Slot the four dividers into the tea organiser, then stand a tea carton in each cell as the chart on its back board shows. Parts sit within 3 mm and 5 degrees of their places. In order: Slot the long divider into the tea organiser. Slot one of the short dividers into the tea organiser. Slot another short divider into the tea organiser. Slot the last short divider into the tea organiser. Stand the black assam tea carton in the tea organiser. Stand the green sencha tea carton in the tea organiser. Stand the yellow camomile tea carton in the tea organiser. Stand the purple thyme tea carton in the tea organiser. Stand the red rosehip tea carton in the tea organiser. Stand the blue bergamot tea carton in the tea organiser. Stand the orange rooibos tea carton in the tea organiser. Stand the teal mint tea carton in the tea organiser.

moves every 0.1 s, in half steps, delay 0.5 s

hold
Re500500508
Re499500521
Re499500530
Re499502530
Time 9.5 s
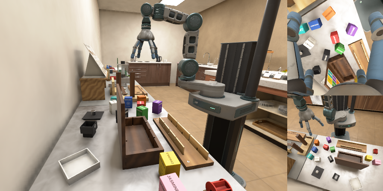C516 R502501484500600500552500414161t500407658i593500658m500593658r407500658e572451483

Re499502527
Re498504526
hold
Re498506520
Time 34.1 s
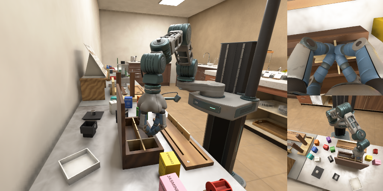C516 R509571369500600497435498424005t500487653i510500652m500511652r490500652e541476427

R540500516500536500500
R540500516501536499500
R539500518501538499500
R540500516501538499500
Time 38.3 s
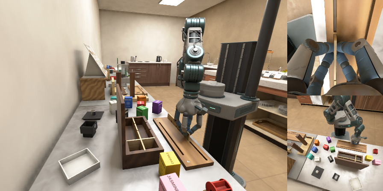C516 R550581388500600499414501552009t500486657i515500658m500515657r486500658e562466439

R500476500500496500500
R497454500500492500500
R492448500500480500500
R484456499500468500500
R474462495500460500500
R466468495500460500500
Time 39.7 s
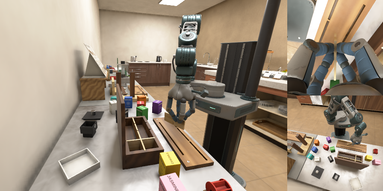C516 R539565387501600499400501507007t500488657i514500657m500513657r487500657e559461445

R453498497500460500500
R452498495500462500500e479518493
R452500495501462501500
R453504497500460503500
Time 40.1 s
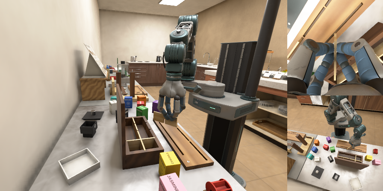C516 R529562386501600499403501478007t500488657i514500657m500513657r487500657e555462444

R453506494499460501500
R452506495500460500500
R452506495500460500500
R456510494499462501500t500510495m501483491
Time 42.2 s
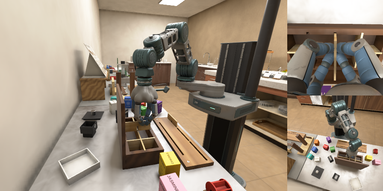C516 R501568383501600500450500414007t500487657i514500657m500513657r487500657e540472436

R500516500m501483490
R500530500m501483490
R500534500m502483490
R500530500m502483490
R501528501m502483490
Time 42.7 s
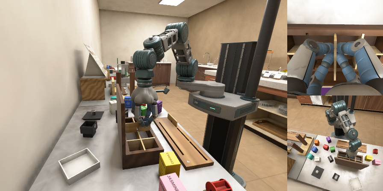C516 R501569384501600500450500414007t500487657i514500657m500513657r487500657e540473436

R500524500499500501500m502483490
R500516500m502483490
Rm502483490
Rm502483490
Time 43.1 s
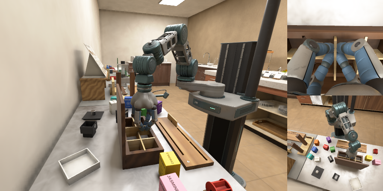C516 R501574383501600500450500414007t500487657i514500657m500513657r487500657e539475435

Rm502483490
Rt500507497i486500493m501487493r512500494
Rt500503499i495500498m500496498r504500498
R500500500t500499500i501500500m500501500r499500500
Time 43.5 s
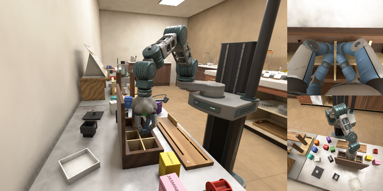C516 R501579383501600499450500414007t500487657i514500657m500513657r487500657e538476434

Rt500497500i503500500m500503500r497500500
Rt500495500i505500500m500505500r495500500
Rt500494500i506500500m500506500r494500500
Rt500493500i507500500m500506500r493500500
Rt500493501i508500501m500507501r492500501
Rt500493502i508500502m500507502r492500502
Rt500494502i506500502m500506502r493500502
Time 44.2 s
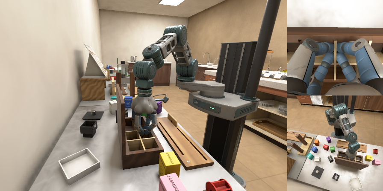C516 R501578384501600499449500414011t500486657i515500657m500515657r485500657e538476434

R501498501t500499500i498500500m500498499r501500500
R501480501501504499500t500505498i491500497m500491496r508500497
R501460501500508500500t500509496i485500493m500485493r514500494
R502448504500520500500t500507497i489500495m500489495r511500495e512482520
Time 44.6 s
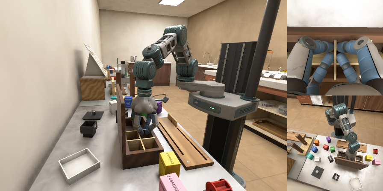C516 R501578383501600499450499414016t500482655i517500655m500518655r483500655e538476434

R506454511500532500500m500493497e515482525
R516470521500536500500t500499500i499500499m500498499r501500499
R529490531501538499500t500494503i507500503m500506503r493500503
R536500532501538499500t500490504i512500505m500512505r488500505
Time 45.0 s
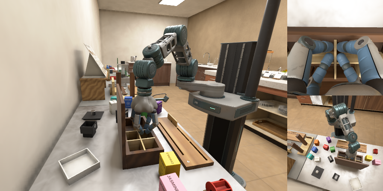C516 R501578384501600499449500414018t500482656i518500655m500518655r482500655e538476434

R539502532500538500500i512500504m500511504r489500504
R540502530500538500500
R540500530500540500500
R540500530501538499500t500499500i501500500
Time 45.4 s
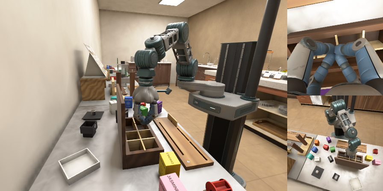C516 R503568386500600499433500426006t500487653i511500653m500511653r489500653e541471439

R542498529501538499500
R542498529500538500500
R542498529500538500500
R540498530501538499500
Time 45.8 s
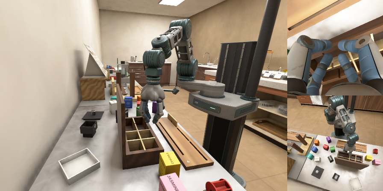C516 R511568393500600499415500448026t500477657i522500657m500522657r478500657e547467445

R540498530501538499500
R540500530500538500500
R540500530500538500500
R539502532501540499500
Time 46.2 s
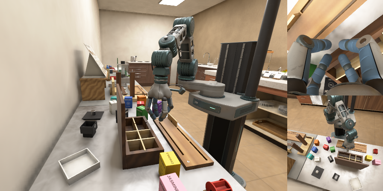C516 R520568399500600499404500474028t500477657i524500657m500523657r477500657e552463450

R539504532501540499500
R537506533501538499500e525496529
R536508535500538500500
R533512532500536500500
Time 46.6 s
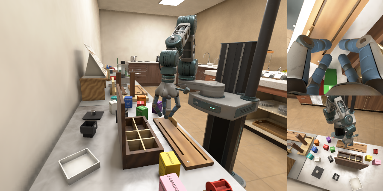C516 R529567405500600499400500502028t500477657i524500657m500523657r477500657e557459456

R527516526501532499500
R516514518501522499500
R507508510499510499500
hold
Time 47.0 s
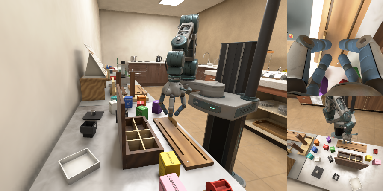C516 R537568412500600500405500530028t500477657i524500657m500523657r477500657e562457462

R500500500500500500500
hold
hold
R499522499
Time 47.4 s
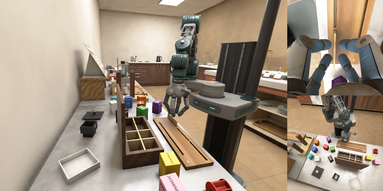C516 R542571417500600500413500550028t500477657i524500657m500523657r477500657e566457465

R497542497
R500546497
R501536499
R500520500
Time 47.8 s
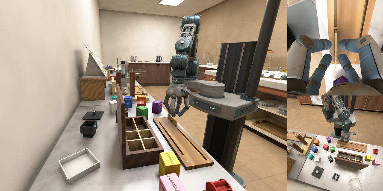C516 R543571418500600500415500552028t500477657i524500657m500523657r477500657e566457465

hold
hold
Rt500505500i495500500m500495500r504500500
hold
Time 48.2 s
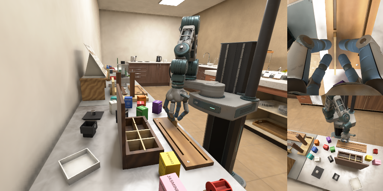C516 R542578417500600500415500552028t500477657i524500657m500523657r477500657e563459461

Rm500495500r504500500
Rt500505500i495500500m500495500r504500500
Rt500505500i495500500m500495500r504500500
Rt500505500i495500500m500495500r504500500
Ri495500500m500495500r504500500
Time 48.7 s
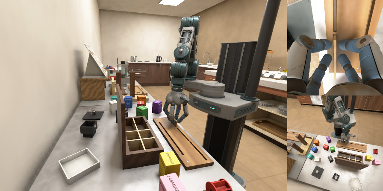C516 R542581417500600500415500552028t500477657i523500657m500523657r477500657e563460459

Rt500499500i501500500m500500499r505500500
Rt500503498i495500497m500495497r504500498
Rt500508496i488500494m500488494r510500495
Rt500513493i482500490m500482490r515500490
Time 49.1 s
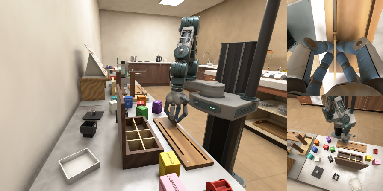C516 R542581417500600500415500552015t500483657i517500657m500517657r482500657e563460459

Ri482500490m500482490r516500490
hold
hold
R500478500500498500500
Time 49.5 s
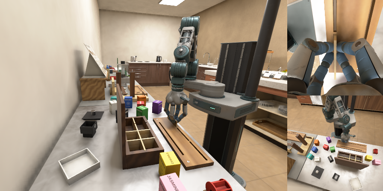C516 R542581417500600500415500552011t500485658i516500658m500515658r485500658e563460459

R499456499500492500500
R491448497500480500500
R484454493501468499500
R476462491501460499500
R469468487501460501500
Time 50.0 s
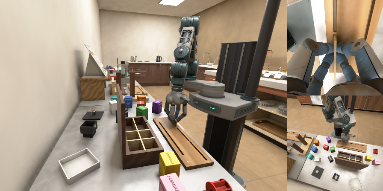C516 R542581417500600500415500552007t500487656i513500657m500513657r487500656e563460459

R464472485501460501500
R461478482500460500500
R459482482500460500500
R459486482500460500500
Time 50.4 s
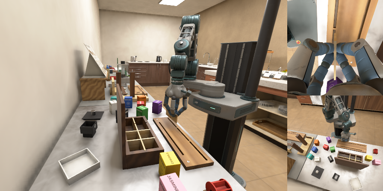C516 R541571417500600500408500540007t500487656i513500657m500513657r487500656e564457464

R457488481500460500500
R456490483500460500500
R456492483500460500500
R457494481501462501500
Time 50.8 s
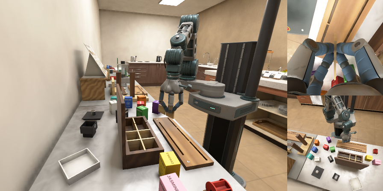C516 R534565414500600500401500511007t500487656i513500657m500513657r487500656e562456464

R456496480501462501500
R456500483500460500500
R454502484499460501500
R456502483499460501500e476520482
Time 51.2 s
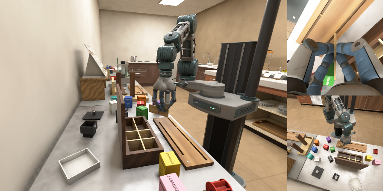C516 R526563410500600500401500485007t500487656i513500657m500513657r487500656e558458460

R456504483500460500500e473522479
R456506483500460500500e473522479
R456508483500460500500
R459508482499462501500
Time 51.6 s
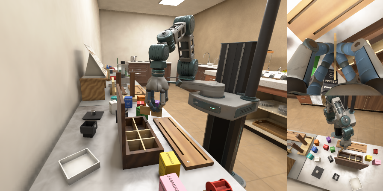C516 R516561406500600501409501458007t500487656i513500657m500513657r487500656e552460456

R464512485499468501500
R473514488500474503500
R486510495501484501500
R496506499
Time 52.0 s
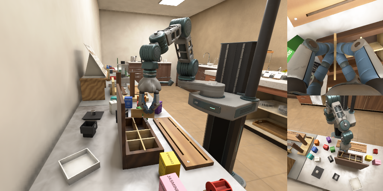C516 R505562402501600501428501430007t500487656i513500657m500513657r487500656e546464451

hold
hold
hold
R501506501497502500500
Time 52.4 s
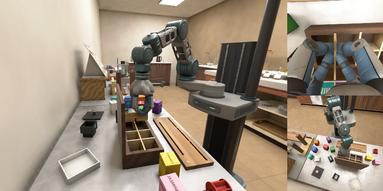C516 R498565399500600500447500415007t500487656i513500657m500513657r487500656e541468447

R503512500494502500500
R503514500
R503512500
R500508500
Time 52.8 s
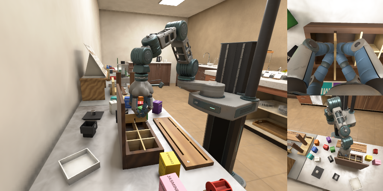C516 R497566399500600501450501414007t500487656i513500657m500513657r487500656e541469447

hold
hold
hold
R500514500
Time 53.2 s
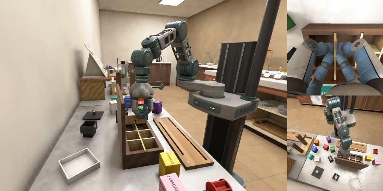C516 R498568399500600498449499414007t500487656i513500657m500513657r487500656e541469447

R500528500
R500534500
R500532500
R500528500
R500526500
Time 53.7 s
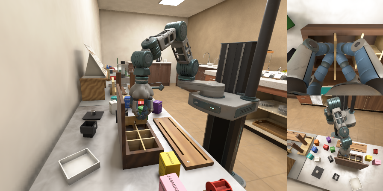C516 R498569399500600498449499414007t500487656i513500657m500513657r487500656e541469447

R501516499
hold
Rt500510495i483499490m501483490r515499491
hold
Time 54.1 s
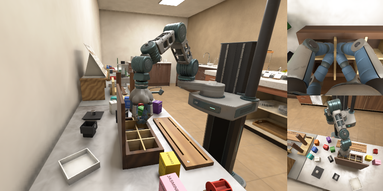C516 R498575399500600498449499414007t500487656i513500657m500513657r487500656e539472445

R500500500t500507497i487499493m501487493r512499494
Rt500503499i496500498m500496498r504500498
Rt500499500i501500500m500501500r499500500
Rt500497500i503500500m500503500r497500500
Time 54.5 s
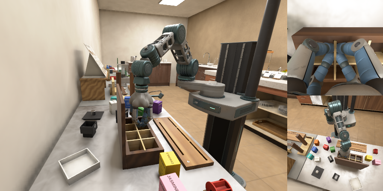C516 R498578399500600498449498414007t500487656i513500657m500513657r487500656e538473444

Rt500496500i504500500m500504500r496500500
hold
Rt500497500i503500500
Rr497500500
Rt500497500i503500500m500502500
Rt500497501i504500501
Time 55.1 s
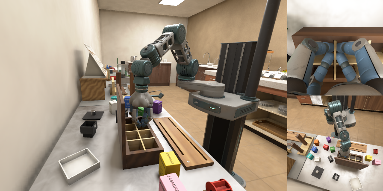C516 R498578399500600498449498414011t500485657i515500657m500515657r485500657e538473444

R501496501t500496501r496500501
R501476501499500499500m500502501
R501458501497504497500
R494452506490516499500t500499501r500500501
R489460512484528496500t500493501i508500501m500508500r493500501
R486468520480534495500t500482501i518500501m500519500r482500501
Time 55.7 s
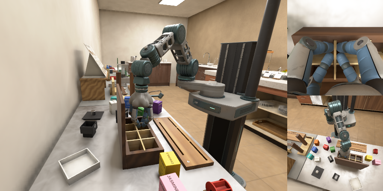C516 R497578399500600498449498414015t500483656i517500656m500517656r483500655e538473444

R486476529479534493500i517500500m500518500
R489482534477534495500i512500500
R489486537477534495500
R489488537479532493500
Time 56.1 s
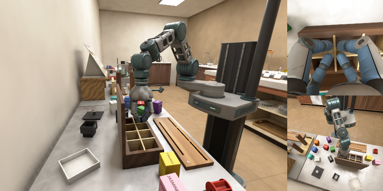C516 R497570400501600494443495418020t500480657i520500657m500519657r480500657e540470448

R488490538479532493500t500499500m500501500e508498555
R487492537479534493500
R488492538479534493500
R487492537477532495500
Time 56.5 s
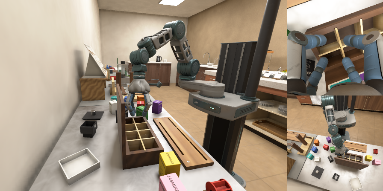C516 R495565405501598478424486437056t500462658i537500657m500537657r463500658e541466459

R484494537479534496500
R482494536480534495500
R482494533479532493500
R481496534479532493500
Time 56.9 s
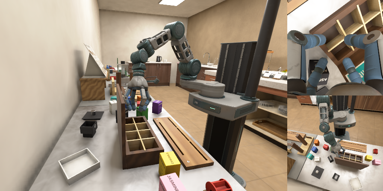C516 R492563413498593463410482460058t500461658i538500658m500538657r462500658e543465470

R480494536479534496500
R478494532479534496500
R477494530479534493500
R475496529479534493500
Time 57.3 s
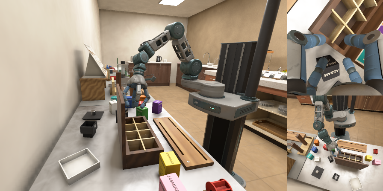C516 R489562420490587451403481486058t500461658i538500658m500538657r462500658e545464479

R474496527480532495500
R472496526479532496500
R472498523479534496500
R474504522480532495500
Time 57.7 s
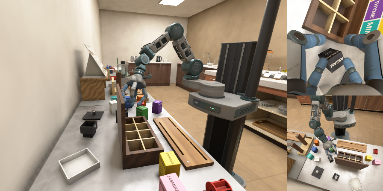C516 R484560427480579442402485513058t500461658i538500658m500538657r462500658e546464486

R478506517483528495500
R485506510489518497500e500510508
R494502503
hold
